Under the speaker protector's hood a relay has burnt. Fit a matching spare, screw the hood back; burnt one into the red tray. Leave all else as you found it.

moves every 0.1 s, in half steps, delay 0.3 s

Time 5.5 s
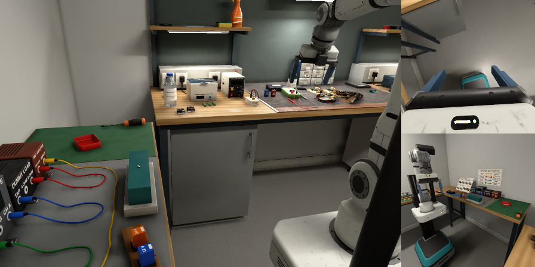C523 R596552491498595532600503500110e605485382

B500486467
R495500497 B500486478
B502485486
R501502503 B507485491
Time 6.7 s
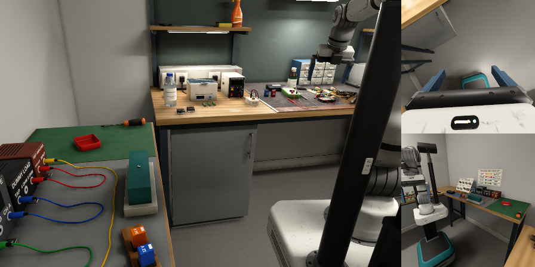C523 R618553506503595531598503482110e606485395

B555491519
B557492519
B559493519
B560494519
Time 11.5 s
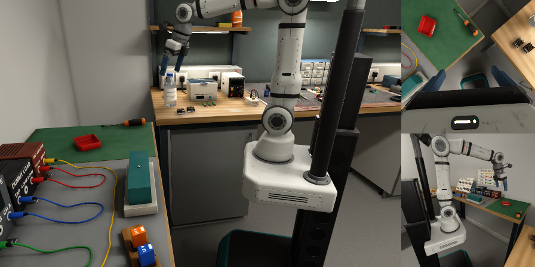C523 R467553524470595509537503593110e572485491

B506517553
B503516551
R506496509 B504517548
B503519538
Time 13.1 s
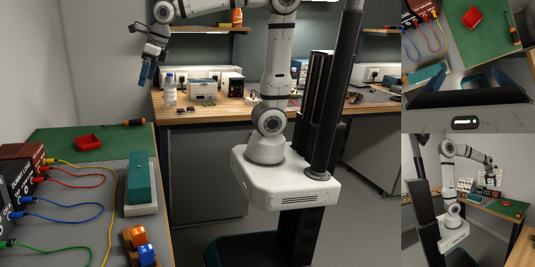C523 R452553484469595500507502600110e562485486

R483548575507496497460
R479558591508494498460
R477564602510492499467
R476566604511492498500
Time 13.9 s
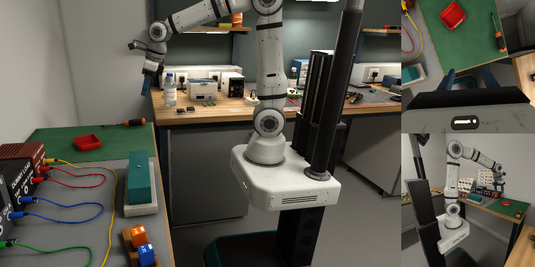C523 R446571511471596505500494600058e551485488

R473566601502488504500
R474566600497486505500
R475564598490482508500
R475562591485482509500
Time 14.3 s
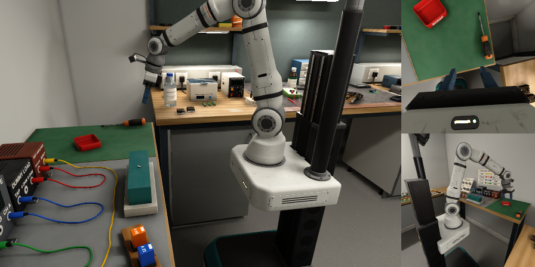C523 R442583529471595508493490599057e538488495

R479550572487486509500
R486534551490490508500
R494516527495494504500
hold
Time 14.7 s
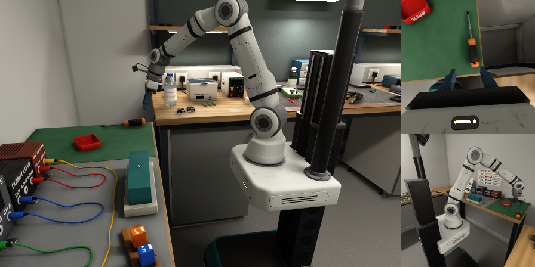C523 R436596549466594498482496598057e526495508

hold
hold
hold
R489524495500498500494
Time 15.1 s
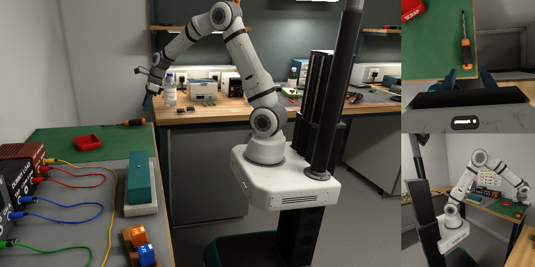C523 R434601556463593491477500597057e521499515

R479548491
R470570490
R470572490500498500500
R477562492
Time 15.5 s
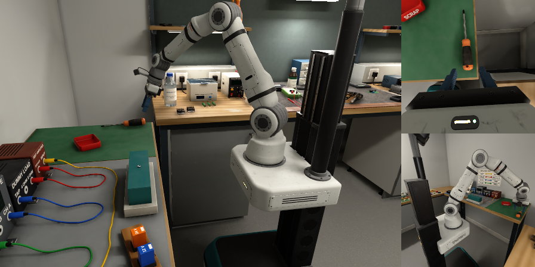C523 R433604555463593491476500597051e520499515

R482546495
R492522497
hold
R500500500
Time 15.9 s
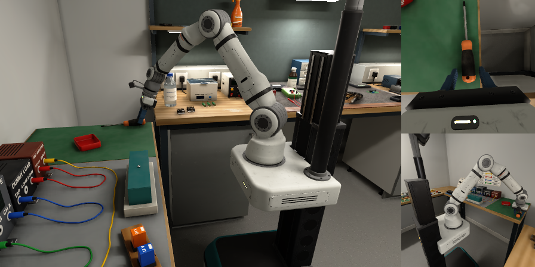C523 R428617554464593491475500597051e512505519

R500500500500500500492
hold
hold
R500498500500500500492
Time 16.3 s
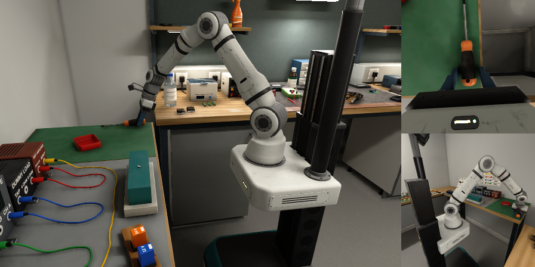C523 R427619553463593491475500597051e510507519

R500500500500500500492
R500500500500500500492
R500500500500500500492
hold
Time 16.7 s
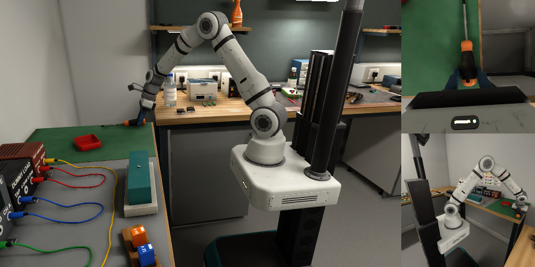C523 R427619553464593491475500597035e510507519

hold
R500500500500500500492
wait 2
R506476494
R513450484
R525432469499500497500
R539436454502500494500
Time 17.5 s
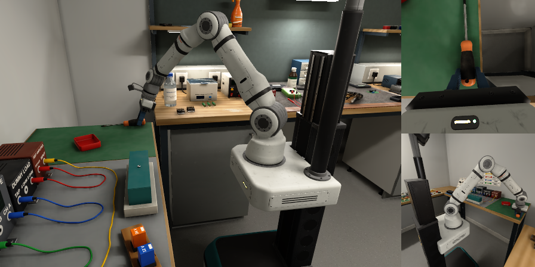C523 R427619553464593491475500597033e510507519

R558450433502502489500
R576462416503502485500
R584470407504500483500
R586474403504500483500
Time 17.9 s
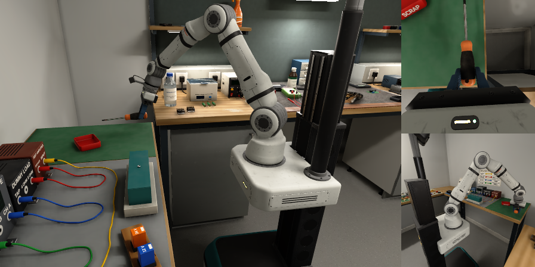C523 R431610549465593491475500597033e518500513

R587474402504502483500
R587474402502502482500
R586476403502500482500
R585476402502500482500
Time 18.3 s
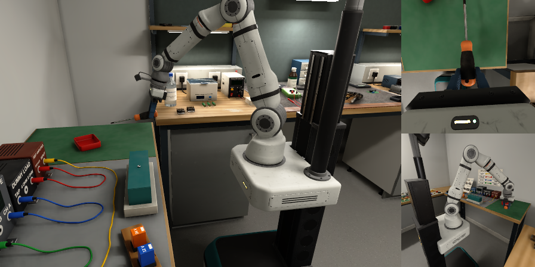C523 R448601529476597494476500597033e531491500

R586474401503502481500
R587474402503502481500
R587474402502500482500
R587474402502500482500
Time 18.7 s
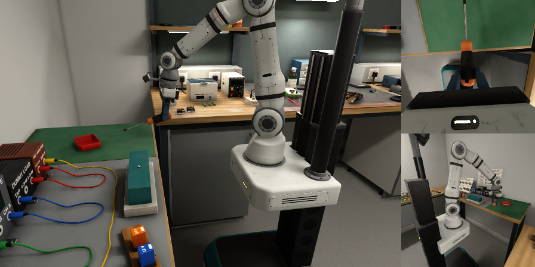C523 R463597512486599497477500597033e547486490

R586474401502502482500
R582476398502502482500
R573480397502500482500
R562486397502500482500
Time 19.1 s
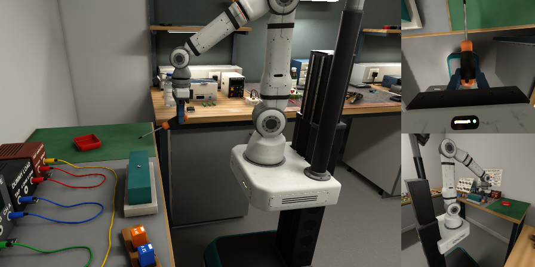C523 R484591490500600500478500598033e564485486

R546494399502500482500
R532498402502502482500
R522504400501502484500
R513506399501500484500
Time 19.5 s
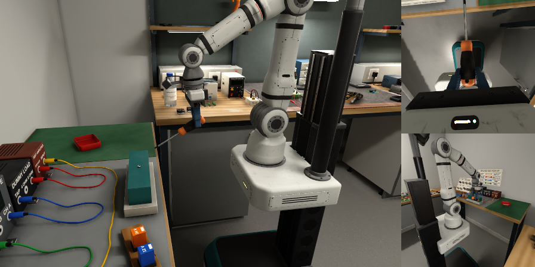C523 R499587469511599503478499598033e571485488

R510510397501500484500
R507510397501500484500
R504510412501500487500
R504508431499500490500
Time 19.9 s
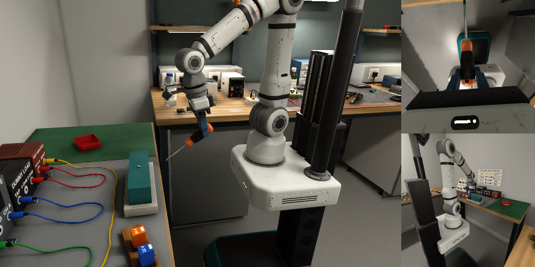C523 R504587449523597506479499598033e562485485

R503504462499500494500
hold
hold
R498500499
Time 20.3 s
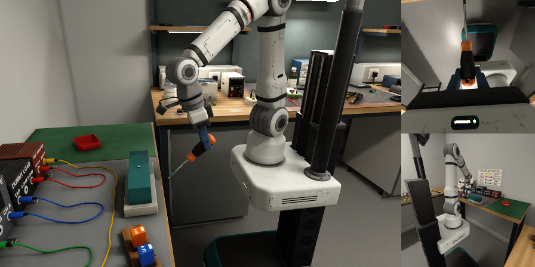C523 R505589432532595507479500598033e551486476

R497500498
R479500496
R462498492
R450488489500500504500
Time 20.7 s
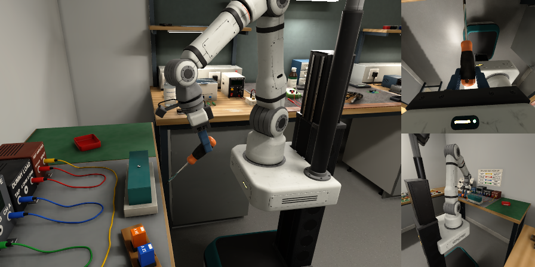C523 R506589430532594507479500598033e550486475

R450478489499500509500
R453468491497500515500
R450466489495500518500
R447466487494500520500
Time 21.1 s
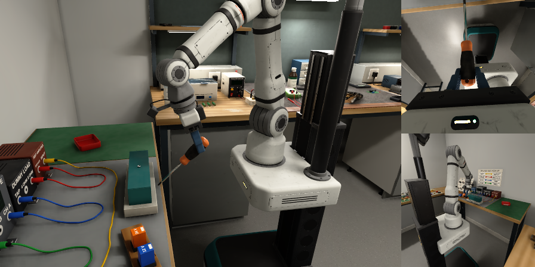C523 R499589429532595507479500598033e546487473

R445468489495500518500
R444474488496500517500
R441478488497500519500
R439482487496500521500
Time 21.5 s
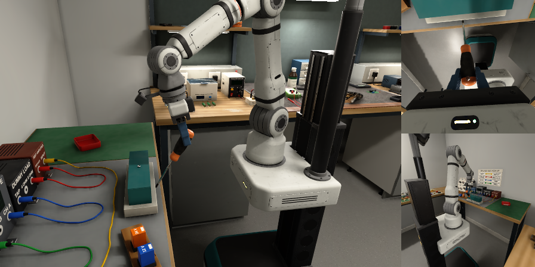C523 R489582426522597505479500598032e546487473

R439484487496500521500
R439488487496500521500
R447492490494500520500
R467496493496500514500
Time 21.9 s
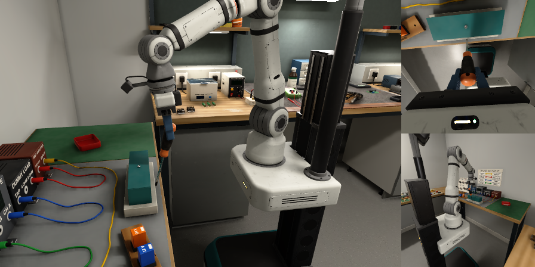C523 R478577424511599502479500598032e543488472

hold
hold
R500498500
R502496501500504504490
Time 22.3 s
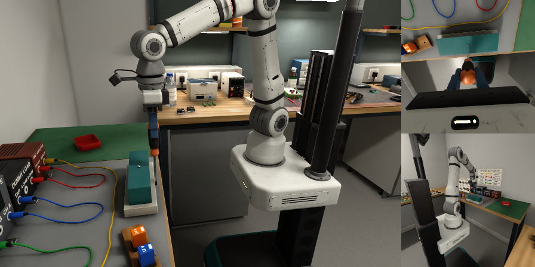C523 R468576422501600500479500598032e541488471

R509482504501522503500
R518466505499544502500
R518458505498566499500
R511458502498582499500
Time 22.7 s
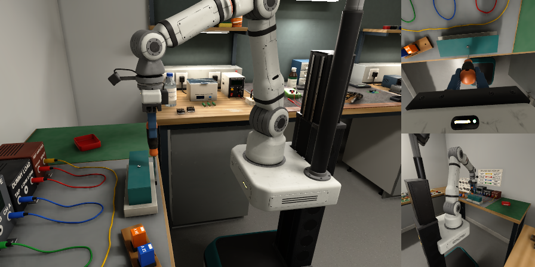C523 R467576422500600500479500598031e541488471

R503460499499592497500
R500458500498598499500
R497458501500600500500
R497460501500602500500
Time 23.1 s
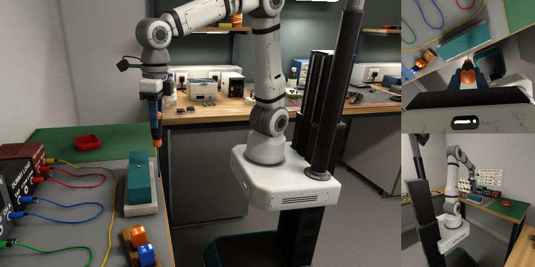C523 R470568423499600500522501597031e545487473

R494464498498602499500
R487468499498602499500
R475476498500602500500
R463486498500602500500
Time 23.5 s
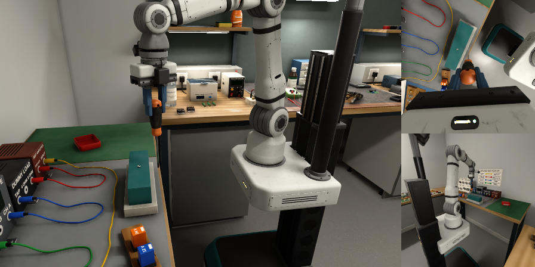C523 R470561423499600500574500567031e546487474

R457490496499602502500
R459492497497598501500
R463492498500582500500
R472494499500560500500
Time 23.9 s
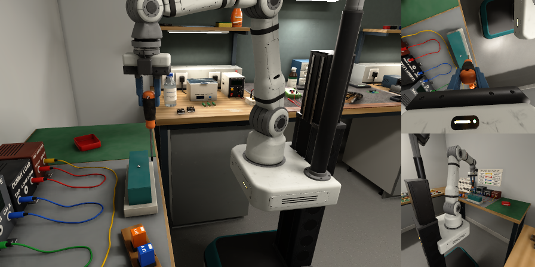C523 R465555422500600500600500491031e543488472

R487498499500532500500
R497498501500512500500
hold
hold
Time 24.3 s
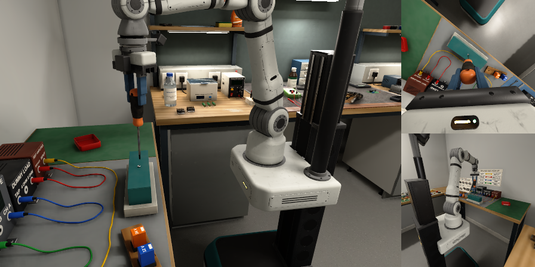C523 R457553422500600500578500438031e537489470

R500510496
R500520493
R500522496
R501516498
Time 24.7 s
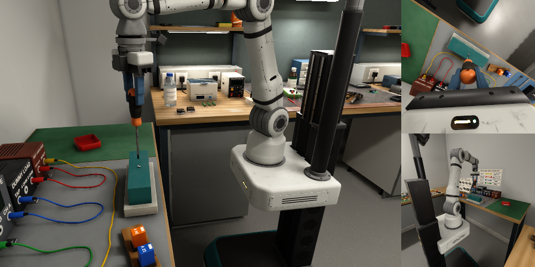C523 R457553422500600500575500434031e537490469

R500508500
hold
R500500500
hold
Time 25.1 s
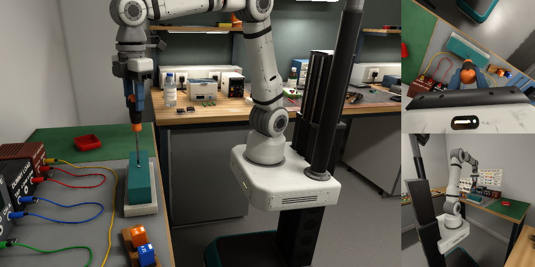C523 R457557421500600500575500434031e536490469

hold
hold
R500502500
R500506500
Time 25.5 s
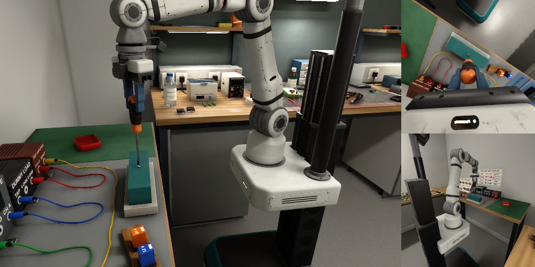C523 R457558421500600500575500434031e536490469

R500508500
R500508500
R500510500
R500514500500492500500
R497516501500452500500
